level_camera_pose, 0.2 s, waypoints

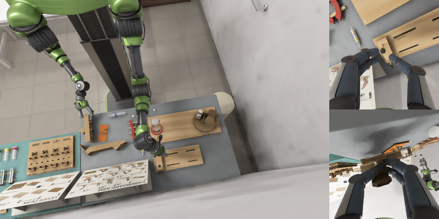R -544 1242 421, 45 40 -80, 89 -21 39, 0, tips 0 -8 144, 12 6 146, -12 7 146. L -55 1154 172, 0 100 0, 94 0 -34, 22, tips 0 19 145, 12 -20 145, -12 -20 146. Base. Camera 2096, -1 93 37, 100 1 0
R364810355545540420589479539000t500500500i500500500m500500500 L486789293500600500594500466022t500500500i500500500m500500500 B500500500

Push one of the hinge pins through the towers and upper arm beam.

R364810355545540420589479540000t500526484i500478488m500475486 L486789293500600500594500466026t500503501i500498501m500498501
